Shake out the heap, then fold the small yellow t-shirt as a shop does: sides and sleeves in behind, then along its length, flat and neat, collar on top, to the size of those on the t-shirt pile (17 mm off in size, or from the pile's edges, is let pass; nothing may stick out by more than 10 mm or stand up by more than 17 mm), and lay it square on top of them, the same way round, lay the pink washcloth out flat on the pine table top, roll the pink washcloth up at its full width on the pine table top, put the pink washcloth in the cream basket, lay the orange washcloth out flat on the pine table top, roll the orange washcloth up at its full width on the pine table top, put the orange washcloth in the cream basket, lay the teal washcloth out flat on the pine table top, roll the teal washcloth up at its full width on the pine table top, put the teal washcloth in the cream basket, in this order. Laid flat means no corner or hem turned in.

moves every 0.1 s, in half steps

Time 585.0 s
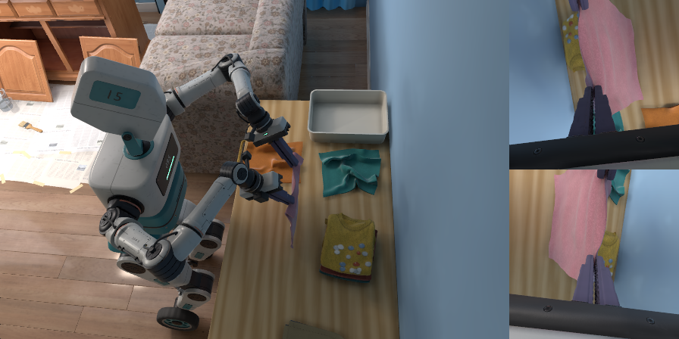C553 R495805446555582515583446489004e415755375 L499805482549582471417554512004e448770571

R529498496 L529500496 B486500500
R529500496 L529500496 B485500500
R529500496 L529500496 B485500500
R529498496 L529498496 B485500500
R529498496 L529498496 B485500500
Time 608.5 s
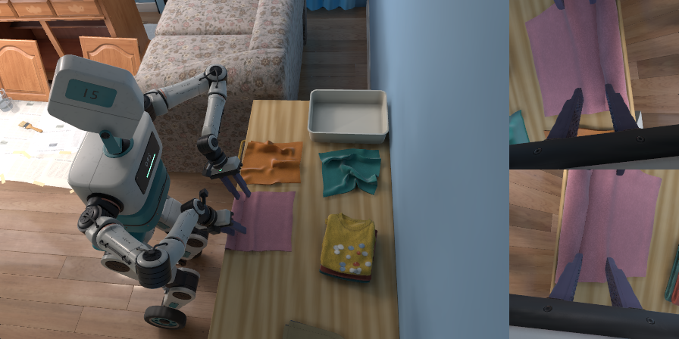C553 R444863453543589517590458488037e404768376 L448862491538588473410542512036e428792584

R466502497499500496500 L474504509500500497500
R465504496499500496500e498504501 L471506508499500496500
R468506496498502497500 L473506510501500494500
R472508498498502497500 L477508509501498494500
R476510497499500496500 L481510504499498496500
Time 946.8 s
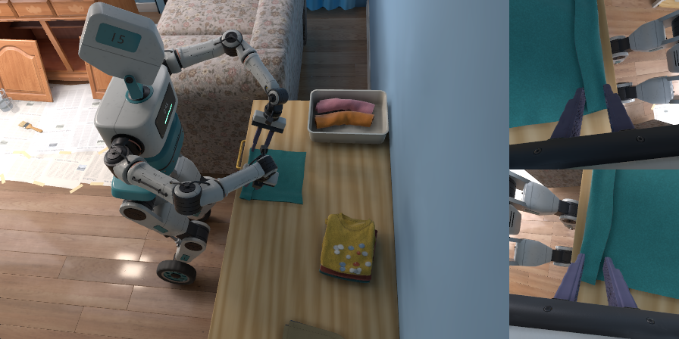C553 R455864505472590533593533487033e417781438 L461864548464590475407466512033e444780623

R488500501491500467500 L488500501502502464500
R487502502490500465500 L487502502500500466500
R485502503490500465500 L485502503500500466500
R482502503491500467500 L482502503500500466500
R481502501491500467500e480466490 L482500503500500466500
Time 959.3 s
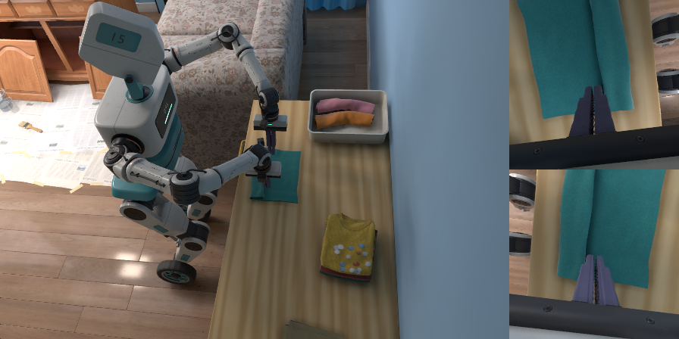C553 R471864504500598521599503487004e418773443 L476864544494598480401497513003e444771618

R504520499499500506500 L502520496501500504500
R500534500 L499534498
R497538500 L498538501
R500532500e502508503 L498530501
R500522500 L498522501
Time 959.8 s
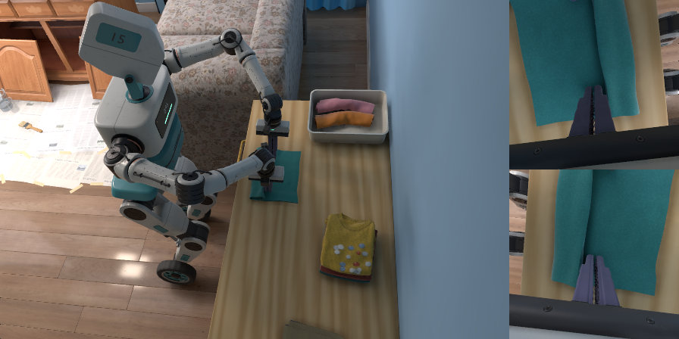C553 R471872504497598521599506487004e420777445 L476871544492598480401495513003e445776616

R500514500 L500516500
R498508501 L500508500
R500504500500500500497
hold
hold
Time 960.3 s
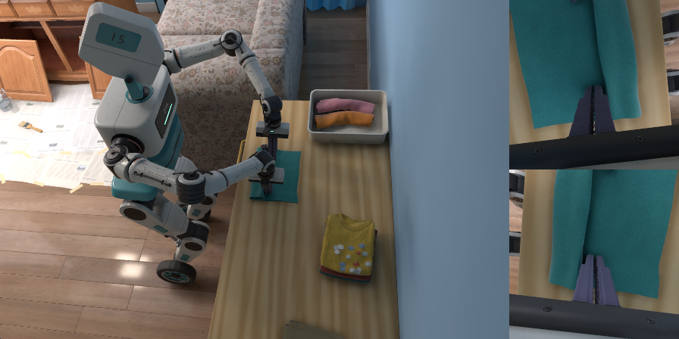C553 R471874504497598521599505487004e421778445 L476873544492598480401495513003e445777616

R499500498500500500508
hold
R500502500
hold
hold
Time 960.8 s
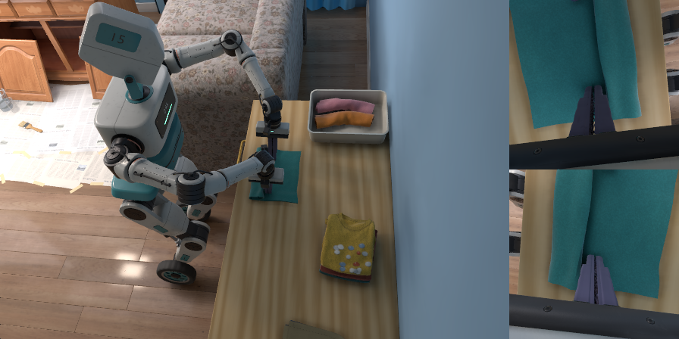C553 R471874504497598521599505487002e420778445 L476873544492598480401495513003e445777616

hold
hold
R498500501502500499511 L497502500501500502509
R496500501 L496504501
R496500501 L494504502
R496502501 L496504501
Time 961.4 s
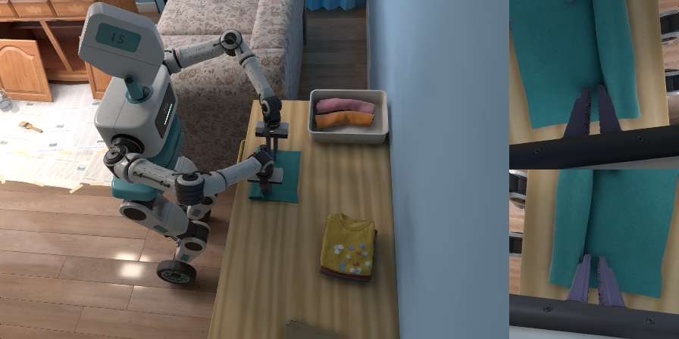C553 R470874504498598521599505487013e420778444 L475873544492598480401495513012e445777616

L496504501
hold
R498500501
hold
R498502501501500502510 L498504501500500500510
R497502500 L496504501
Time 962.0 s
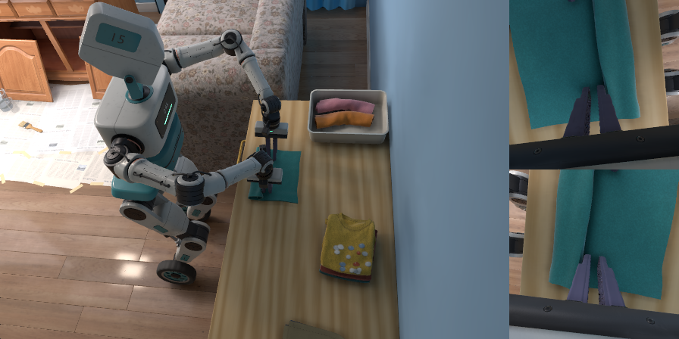C553 R470874504498598522599505487013e420778444 L475873544493598480401495513012e445777616

R496500501 L494504502
R494500502 L494504502
R494502502 L494504502
R497502500 L496504501
hold
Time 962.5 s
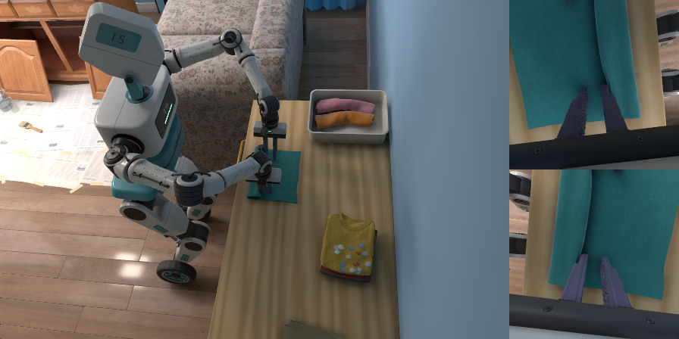C553 R468873505498598522599505487023e419777443 L473873544493598480401495513023e445776617

L498504501
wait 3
R498502501500500500509 L497504502500500503510e500498497
R496502501 L494504502
L493506500
R496502501 L494506502
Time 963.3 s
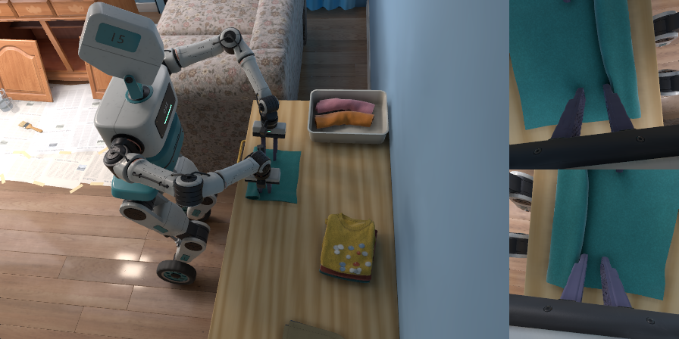C553 R468873505498598522599505487028e419777443 L472873544492598480401495513032e445776617

L498506501
hold
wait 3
R502496499498500501492 L500500500501500502490
R504492499 L503496500501500502490
R507490500 L504494499501500502490
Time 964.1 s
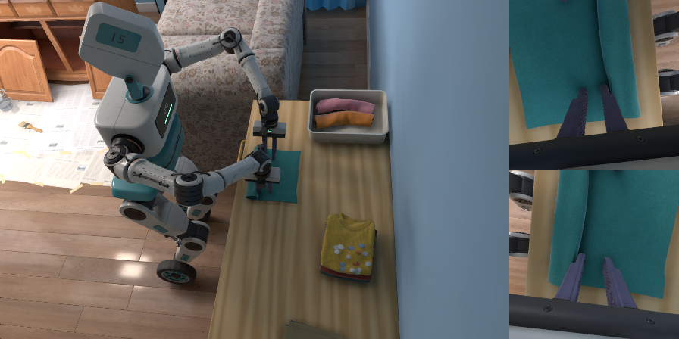C553 R468873504497598521599506486028e419777443 L473873545491598481401494513022e445775617

R506488501 L504490499500500500503
R503492500
hold
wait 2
R500500500500498500505
hold
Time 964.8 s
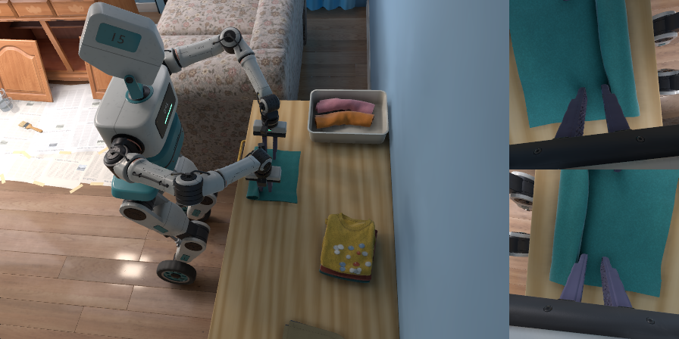C553 R469871504497598521599506487024e419776443 L473872544492598480401494513026e445775617

hold
R500500500500500500497
L500498500500500500504
R500492500 L500492500
R500484500 L500482500
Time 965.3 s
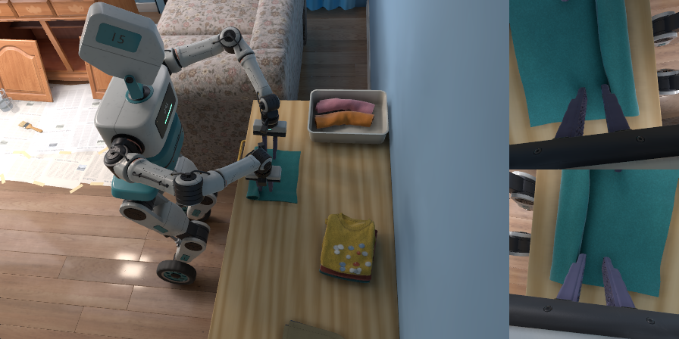C553 R469870505497598521599506487029e419776443 L473871544492598480401494513026e445774617

R500474500500502500504 L500472500
R500470500 L500468500499500498500
R499474498501500494500 L500474500498500494500
R497484500499500488500 L500482500499500488500
R494492499498500480497 L496490501499500481500
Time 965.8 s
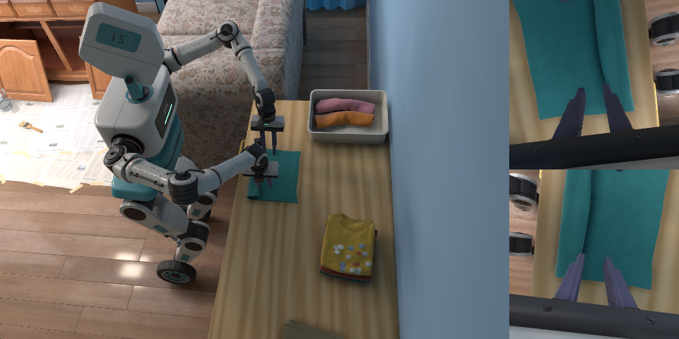C553 R468864504504598520599499487033e417772441 L473864544498598479401501513030e443770620

R487496499497500475500 L491494501497500475500
R480494500497500472500 L483496504495502472500
R474496501497500472500 L475496506495502472500
R465496503497500472500e474490474 L466496507495500472500e485478523
R461496503497500472500e477510467 L461498508496500473500e490498527
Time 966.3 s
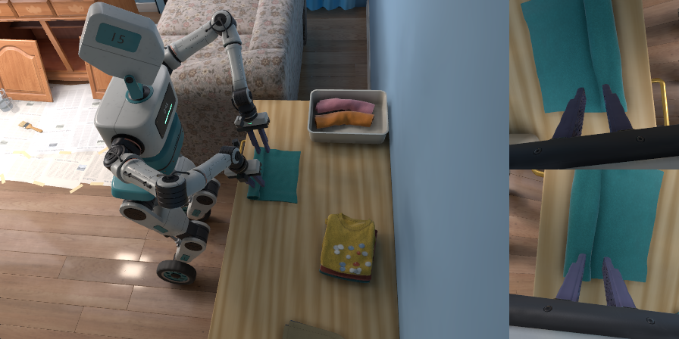C553 R461863505529594518595473487030e410766434 L466863546524594475405528513030e439761625

R459498505497500475500e481522470 L460496506495500476500e495512528
R461498503498500477500 L463496507497500478500
R468498503499500481500 L470498507497500482500
R477498502499500488500 L476498505498500487500
R488500501499500496500 L487500502
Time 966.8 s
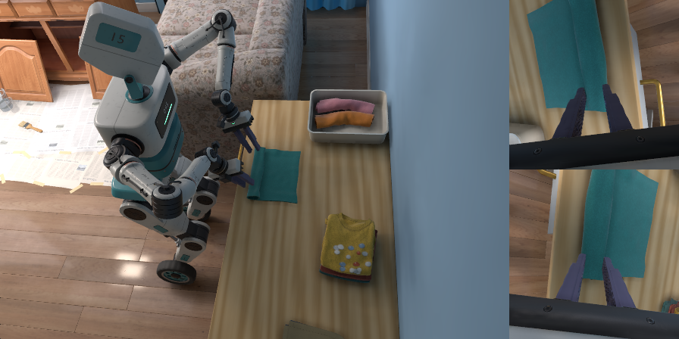C553 R452862506545588517589456488030e406770429 L458862547539588472411544512030e438763630

hold
L502500499500500500500
hold
L500500500
R500500500499500498511 L498502501500500500511
R497504500 L497506500500500497500
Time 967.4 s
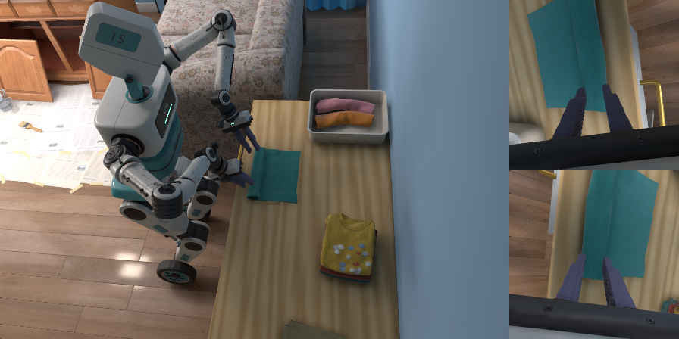C553 R452862506546588516589456488030e406770429 L458862547539587472411544512030e438764630

R496510501499500496500 L496512501499500496500
R497518500499500491500 L496518501500500493500
R497524500499498488500 L498522501499498491500
R500526500 L499524498498500494500
R502524499500500497500 L502526499499500496500
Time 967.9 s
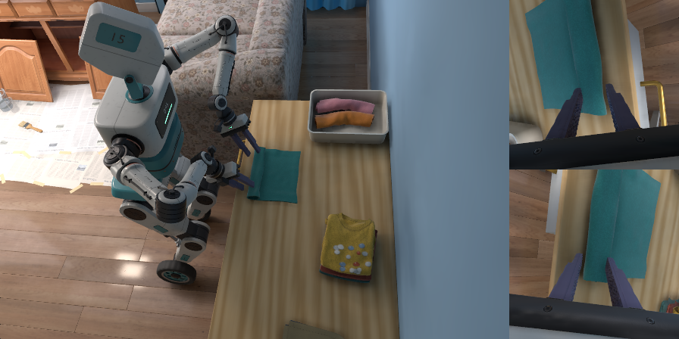C553 R452867506551584516586450489041e407776428 L457867547544585471414549512041e440770629

R503520500 L504522499e507532503
R504516499 L503516500500500500500e503530510
hold
R500502500 L503500500
hold
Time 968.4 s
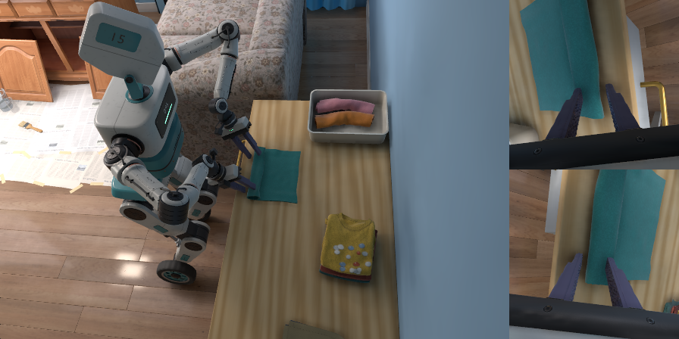C553 R452870506552584516586450489041e408779429 L458870547545584471414550511041e441775630

hold
R500500500500500500488 L500502500500500500488
R500502500 L500504500
hold
R500504503 L500504500
hold
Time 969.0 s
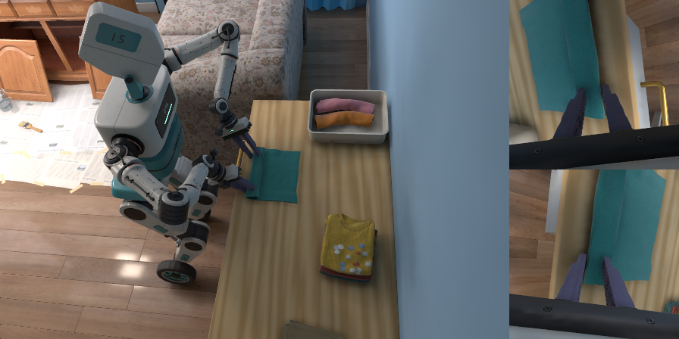C553 R452871506552584516586450489029e408779429 L458871547545584471414550511029e441776630

R500500500
L499500498
hold
hold
hold
R500502500501500502488 L501502502500500500488
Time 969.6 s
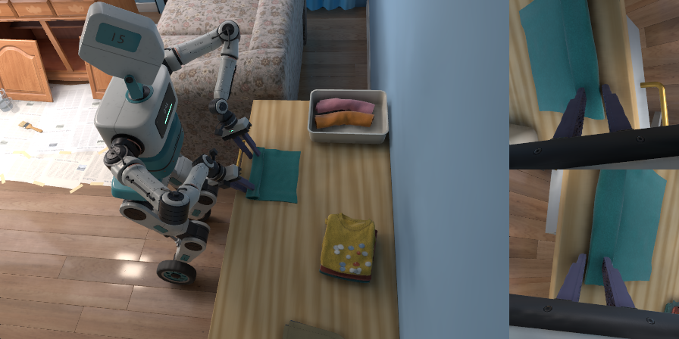C553 R452871506551584516586450489029e408779429 L458871547545584471414550511029e441776630

R500504500
R502504499 L500504500
R502504499498502501500
hold
R500500500500500500500 L501500502
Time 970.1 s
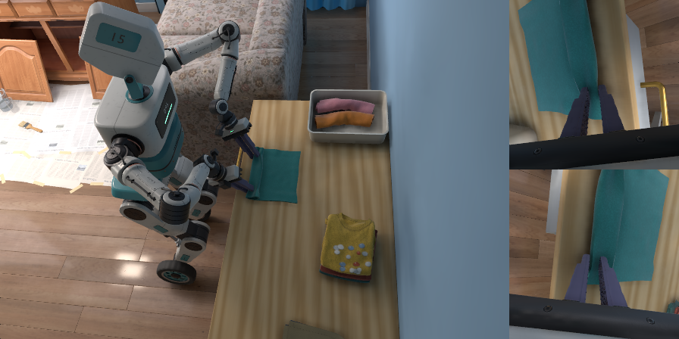C553 R452872506551585515586451488017e409779429 L458872547545584471414550511017e441776630

hold
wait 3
R500500500500500500495 L500502500500500500495
R500502500
R498502501499500498495 L499502498500500500495
L500502497
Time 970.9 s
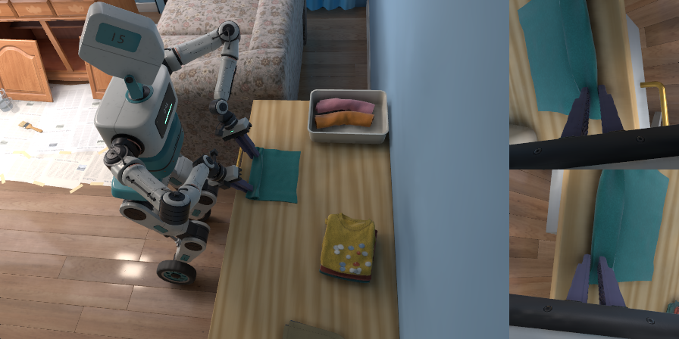C553 R452872506551585515586450488012e409780429 L458872547545584471414550511014e441777630

R501502502502498499496
R500502500502498499497 L500502500500500500495
R500500500500500500500
R500500500500500500497
R502500499500500500497
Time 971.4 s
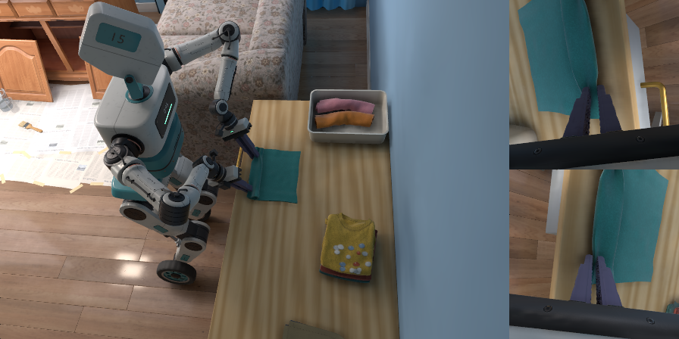C553 R452872506552584516586450489008e409780429 L458872547546584471414550511013e441777630

L500502500500500500496
hold
R500500500500500500504 L500502500500500500504
R500500500500500500504
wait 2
R497498500500502507500 L496500501503500508500
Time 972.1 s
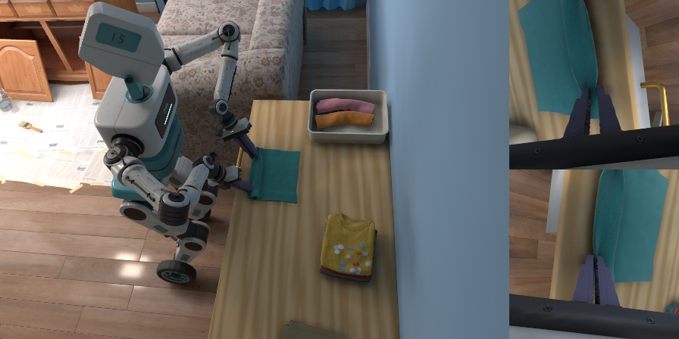C553 R452872506551584516586450489004e408780429 L458872547546584471414550511012e441777630

R493494500500502514500 L491496501503500515500
R490490503502500520500 L487492502503500522500
R485490503503500525500 L485490503504500527500
R488490501505500531500 L490490503505500531500
R493490500506500535500 L496490501504500534500e493466497
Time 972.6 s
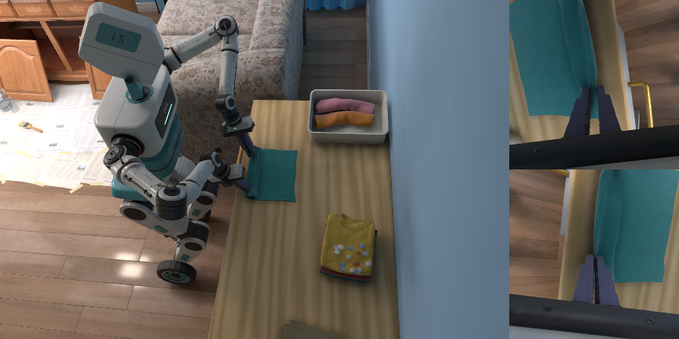C553 R449870506533593518594469487004e408773430 L455870548527593475406531513012e440769630

R498490501506500535500 L500490500501500536500e495480496
R503492500506500535500 L502492499501500536504
R504494499508500536500 L504492499501500536500
R506494501510500535500 L504494499501500536500
R504496499508500536500 L504496499501500536500
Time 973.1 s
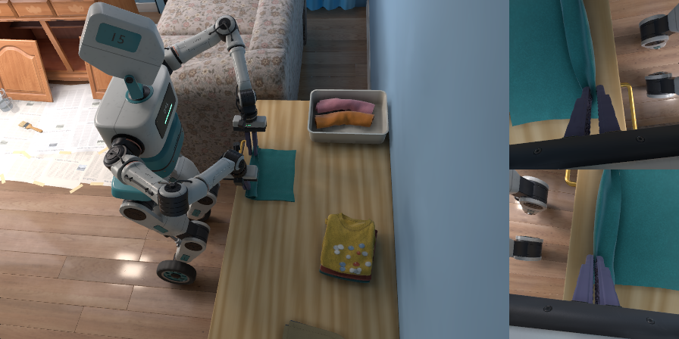C553 R450868506502597525599502486004e410773432 L456868548494597476401498513010e440771629

R504496499508500536500 L503496498501500536500
R504496499507502534500 L505496497501500536504
R504498499507502534500 L506496498500500534500
R506498501507500534500 L506498501502498533504
R507498500507500534500 L507498500503498535500
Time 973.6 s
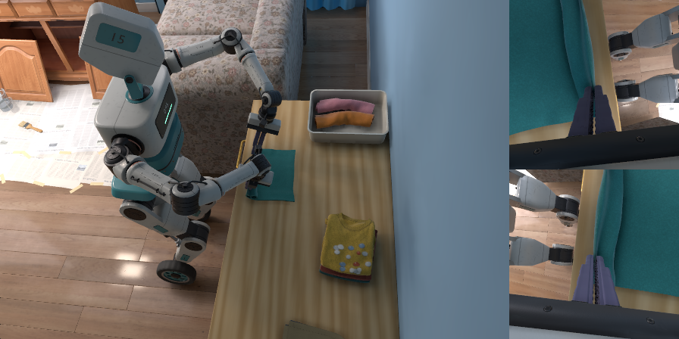C553 R452867506470590532593535487004e417781439 L457867548463590477407464512005e444781623

R510498497506502533500 L510498497503500535504
R513498498505502528500 L513500498502500530500
R519500499502500516500 L519500496
R525502497498498501500 L525502497502500499500
R529502496496498491500 L528502497502500489500
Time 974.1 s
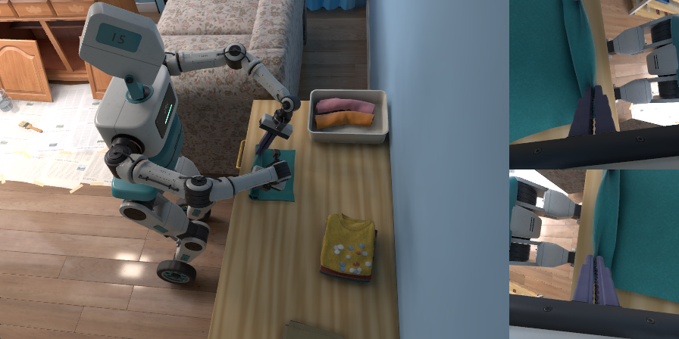C553 R456866505453581535584553489004e424789449 L462866547445581479416447511004e447789611

R531504495494500485500 L529504496501502484500
R531506495493498480500e501478502 L529506496502502482500
R531508495494498477500 L532508497503502476500e498472504
R528508497492498471500 L530510498501502470500
R524510495491500467500 L525510497498502467500
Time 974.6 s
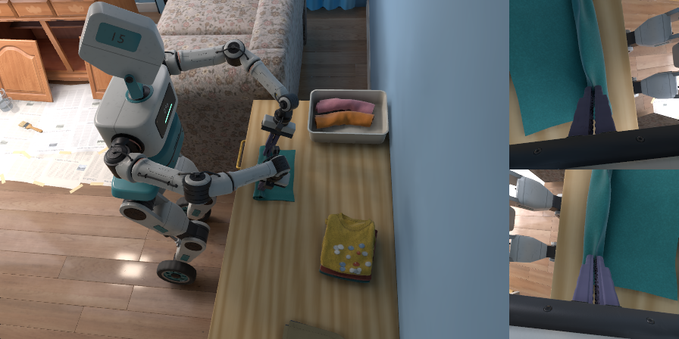C553 R464868504470591529593535487004e423783449 L470868546462591481407464513004e447784611

R518508497492500469500 L518510497498500467500
R513508498495500472500 L513506498498500470500
R509506499495500476500 L510506500498500477500
R506504498497500485500 L507506500498500484500
R503504500498500494500
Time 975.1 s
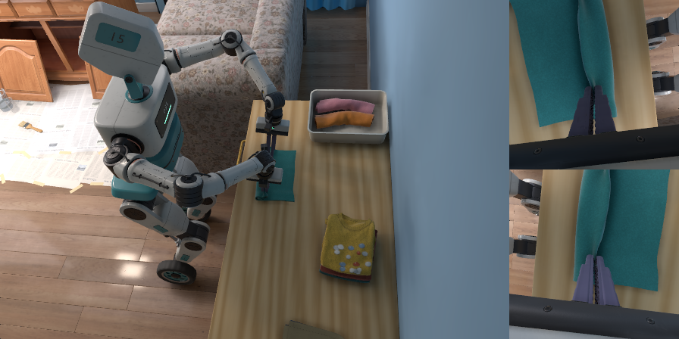C553 R468870504492597524598512486004e419778443 L473870545486597479402488513004e445778618

L500502500500500497500
hold
hold
R504500499499498496517
R509500499500498493500
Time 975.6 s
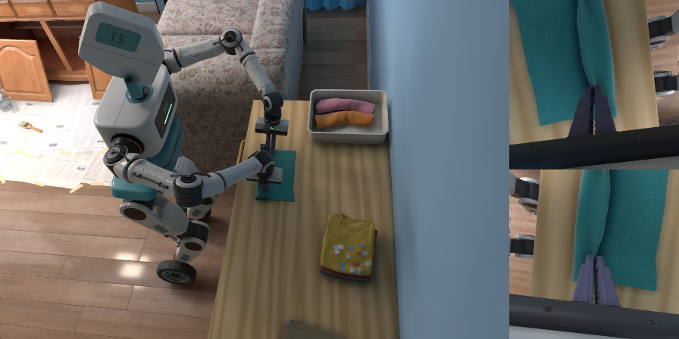C553 R468870504493597523599510487004e419777443 L473870545487597479401489513004e445777618

R510500497500500493500
R510500497500500493500
hold
R503500500
hold
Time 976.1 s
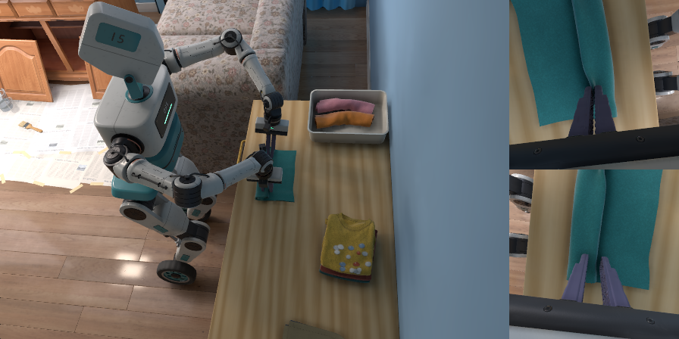C553 R470870503498597523599505487021e418777442 L473870545486597479401489513004e445777618

hold
R500500500
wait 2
R500488500499500491500
R502474499498500484500
R502470499497500482500
R500474500496500483500
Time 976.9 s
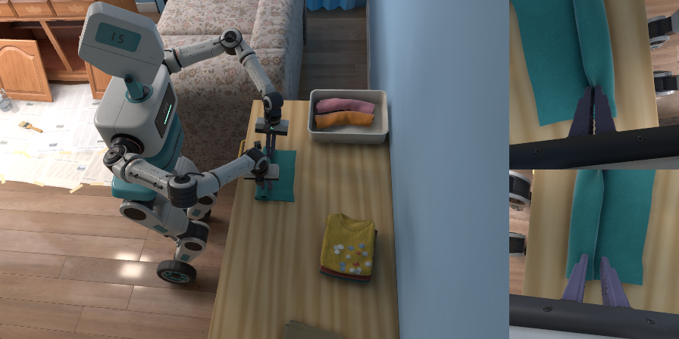C553 R470865503507597522599496487021e416772439 L473870545486597479401489513004e445777618

R501484502497500490500
hold
R499500498
hold
R500500500500500500521
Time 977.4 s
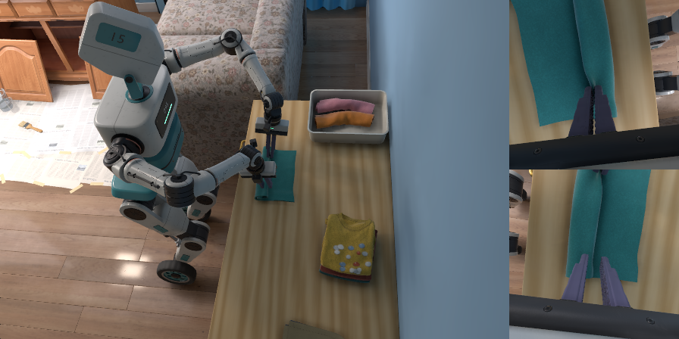C553 R470863503512597521599491487021e414770438 L473870545486597479401489513004e445777618

R496498501499500496500
R488498501499500488500
R481496501497500482500
R477496502497500478500
R474496501496500473500e477488477
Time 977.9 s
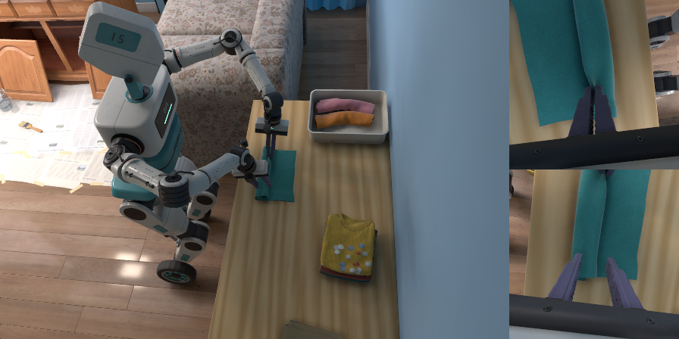C553 R467862503524595519597478487042e411766435 L473870545486597479401489513004e445777618

R473496504496500471500e480506475
R478498503497500472500e484512477
R481502504499500474500e491512487
R484516502497500478500
R488528501497500482500
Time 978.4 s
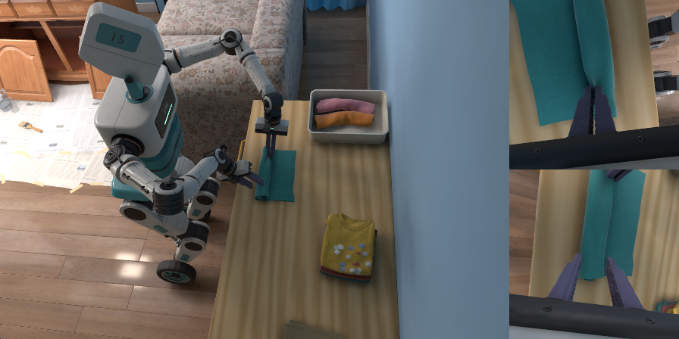C553 R460863504547587516588454488042e407769431 L473870545486597479401489513004e445778618

R494530502
R498528501500500497500e505536497
R503522500e501532492
R506518498e500524493
Re499512496
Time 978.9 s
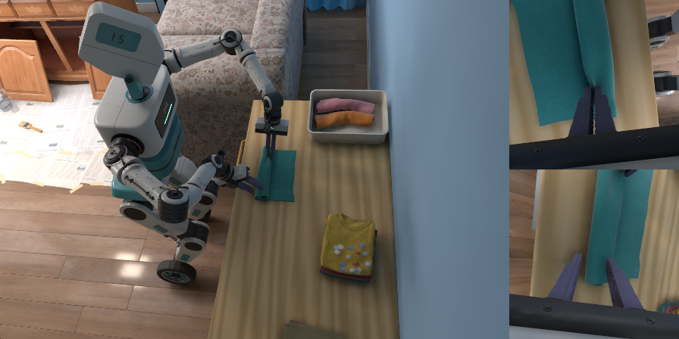C553 R460870504551585516586450488042e409778429 L473870545487597479401489513004e445777618

hold
hold
hold
L506502498500500497517
L510500497500500493500
L512498499499500491500
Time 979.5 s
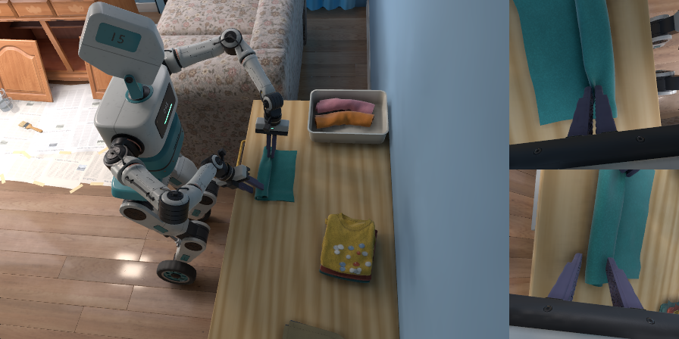C553 R460870504551585516586450488042e409779429 L474870545489597479401491513015e445777618

L509498499498500494500
L507498500499500496500
hold
L500500500
hold
L500498500499500498500
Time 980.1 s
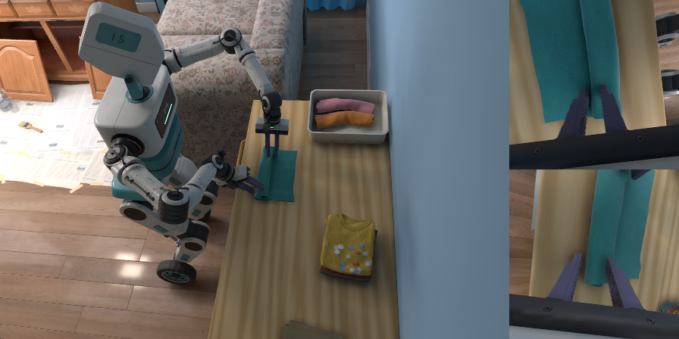C553 R460870504551585516586450488042e409779429 L476870545492597479401495513021e445776619

L500488500498500494500
L500478500498500487500
L500472500497500482500
L500472500497500482500
L502482499
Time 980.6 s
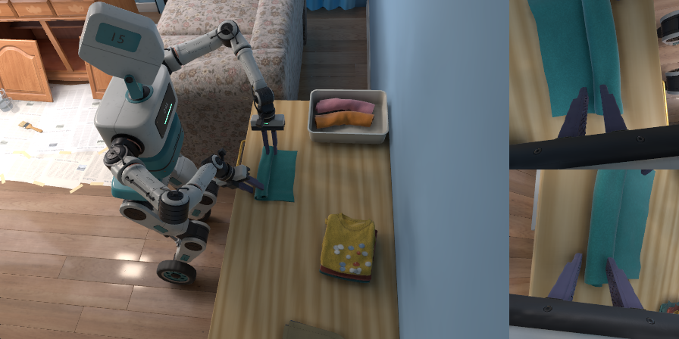C553 R460870504551585516586450488042e409779429 L476864545504597476401507513021e442770623

L500494500500500497500
hold
hold
L496500501498500494521
L490498503499500488500e490474507
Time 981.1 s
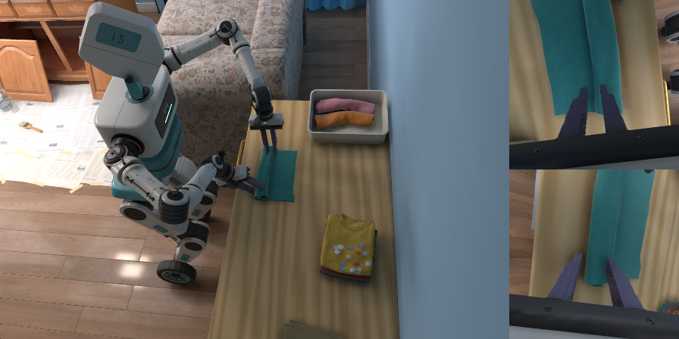C553 R460870504551585516586450488042e409779429 L475863545507597476401510513021e442769624

L481496504499500481500e487468509
L476496505498500477500e487476519
L475496506496500473500e489490523
L475496503496500471500e492500523
L477498502496500471500e496518522
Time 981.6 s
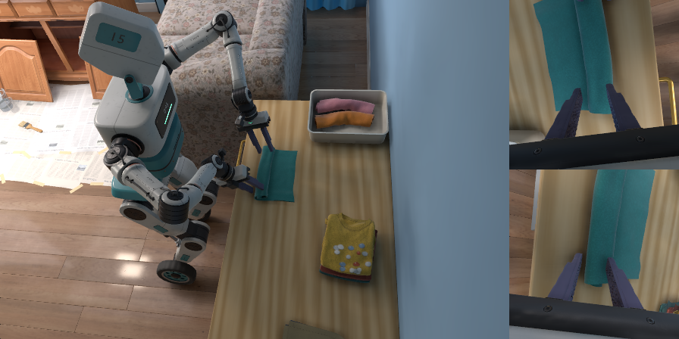C553 R460870504551584516586450488042e409779429 L470862546526593474405530513042e439764629

L481502501496500473500
L487514502497500478500
L488526501497500482500
L494530499
L500528500500500497500
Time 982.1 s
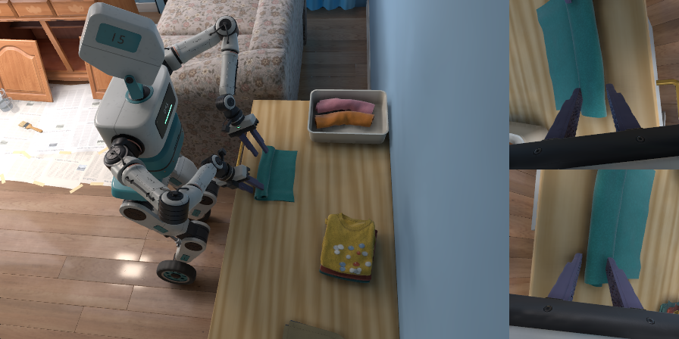C553 R460870504551585516586450488042e408779429 L465867546545585471414550511042e440772631

L503524500
L504518499
hold
L500502500
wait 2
R500502500500500500489 L500502500499500498488
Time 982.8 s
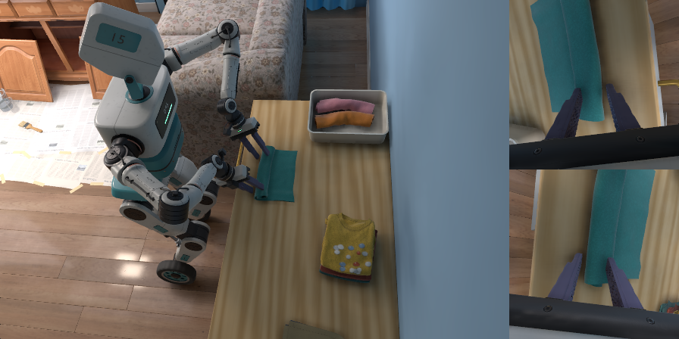C553 R460870504551585516586450488042e409779429 L466870546545584471414550512042e441775630

R500504500
R501504502 L500504500
L500504500
hold
hold
hold
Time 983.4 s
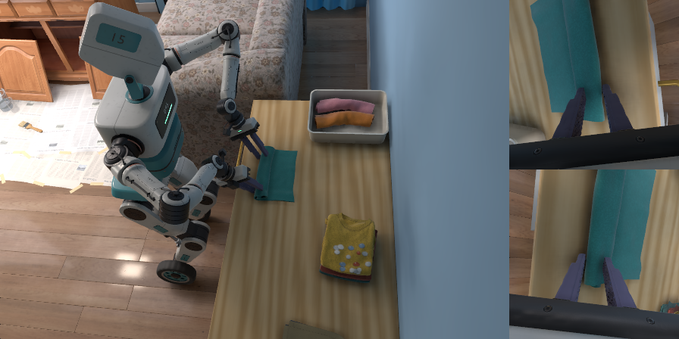C553 R460871505551584516586450488031e409779429 L466871546546584471414551511030e441776630

R500502500
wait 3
R500500500500500500488 L500502500500500500489
R498502501
L500504500501500502500
R500502500 L500504500
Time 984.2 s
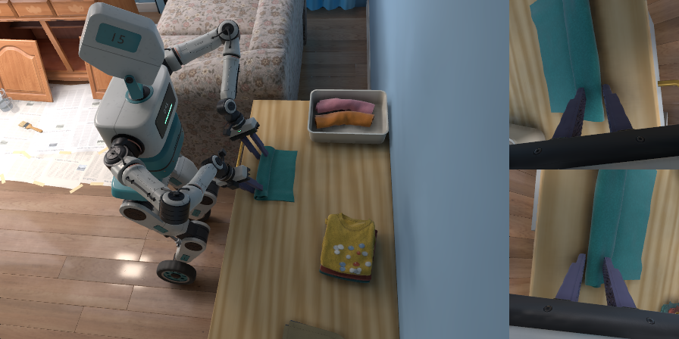C553 R460871505551584516586450488021e409780429 L466871546545584471414550512030e441776630

hold
hold
hold
R500502500499500498500
hold
